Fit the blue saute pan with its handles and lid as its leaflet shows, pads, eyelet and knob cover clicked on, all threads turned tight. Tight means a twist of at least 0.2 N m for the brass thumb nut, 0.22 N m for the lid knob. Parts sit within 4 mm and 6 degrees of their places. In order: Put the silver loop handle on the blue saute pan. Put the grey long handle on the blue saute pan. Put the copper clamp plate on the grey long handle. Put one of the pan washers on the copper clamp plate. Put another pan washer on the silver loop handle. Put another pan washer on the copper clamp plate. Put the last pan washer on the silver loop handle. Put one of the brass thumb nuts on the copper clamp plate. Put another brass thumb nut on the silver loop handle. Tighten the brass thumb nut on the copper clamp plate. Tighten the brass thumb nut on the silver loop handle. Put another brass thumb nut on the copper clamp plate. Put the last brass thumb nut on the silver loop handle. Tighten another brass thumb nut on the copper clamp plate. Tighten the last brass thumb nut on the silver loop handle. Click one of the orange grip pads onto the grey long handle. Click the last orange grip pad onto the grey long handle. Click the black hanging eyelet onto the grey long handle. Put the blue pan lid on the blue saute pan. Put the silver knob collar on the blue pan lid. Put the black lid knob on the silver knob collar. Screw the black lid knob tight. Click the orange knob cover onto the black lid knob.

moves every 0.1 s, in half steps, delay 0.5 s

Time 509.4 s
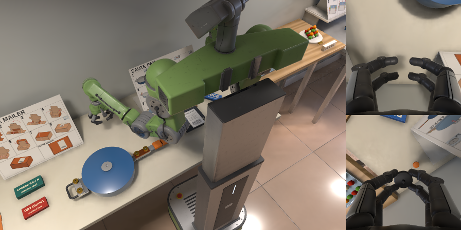C550 R549762586500600501400500507020t519482646i518518646m482518646r482483646e564723513 L395775476498600504415500447021t518519630i518482630m482483630r482518630e459736435

R463502440497426501500e499480454 Le499502502
R460502441498424499500e495490461
R457500444498424499500e495504467
R454500445498426499500e492510473
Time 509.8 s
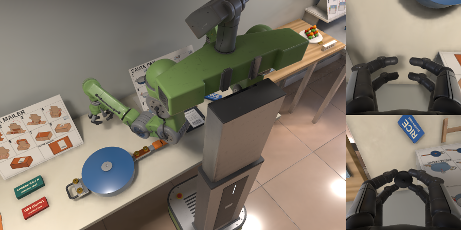C550 R544761572500600501411501455020t519482646i518518646m482518646r482483646e563723501 L395775476498600504415500447021t518519630i518482630m482483630r482518630e459736435

R451498448497426501500e493508477
R450500450497426501500e492504479
R447500451499426502500e490504483
R447498453500426500500e489502484
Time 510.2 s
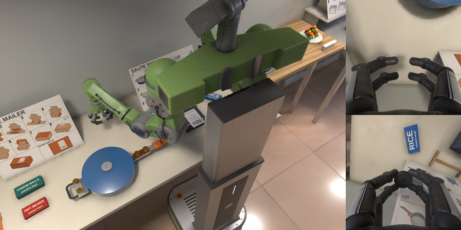C550 R536761560500600501448501415020t519482646i518518646m482518646r482483646e563721491 L395775476498600504415500447021t518519630i518482630m482483630r482518630e459736435

R447500453500426500500e488504488 Le502492501
R444498454497426501500
R444500454497426501500
R445498456499426502500e484502493
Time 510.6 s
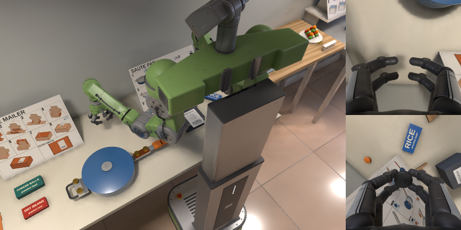C550 R526761549500600500499500400020t519482646i518518646m482518646r482483646e562723485 L395775476498600504415500447021t518519630i518482630m482483630r482518630e459737435

R445498456499426502500
R442498457499426502500
R442498457499426502500e477496498
R442498457499426502500e474498500
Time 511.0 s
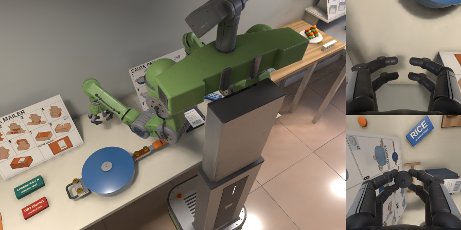C550 R514761539501600500551500414020t519482646i518518646m482518646r482483646e559723482 L395775476498600504415500447021t518519630i518482630m482483630r482518630e459736435

R442498459499426502500
R441498461499426502500
R440500463499426502500
R440498463499426502500
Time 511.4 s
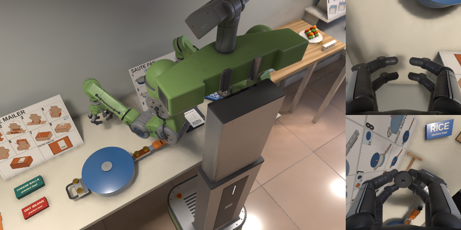C550 R501761530501600500588499453020t519482646i518518646m482518646r482483646e555722481 L395775476498600504415500447021t518519630i518482630m482483630r482518630e459736435

R440498463499426502500
R439498465501426503500
R441498465501426503500
R441498465499426502500
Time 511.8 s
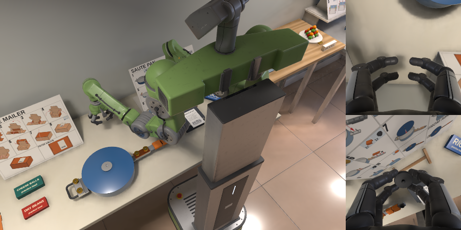C550 R488761522501600500600499506020t519482646i518518646m482518646r482483646e549720480 L395775476498600504415500447021t518519630i518482630m482483630r482518630e459736435

R441500465499426502500
R441502465499426502500
R445504467498426504500
R449508471498428504500
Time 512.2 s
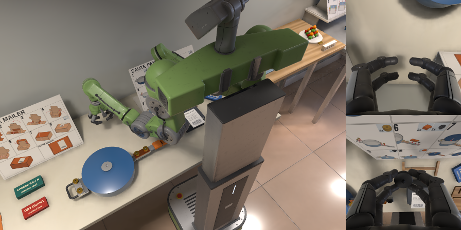C550 R475761514501600500582499557020t519482646i518518646m482518646r482483646e541717480 L395775476498600504415500447021t518519630i518482630m482483630r482518630e459736435

R461512479501438503500
R476516485501452503500
R490510493499474502500
R499502497499490502500t499509497i501486495m501488496r501514495
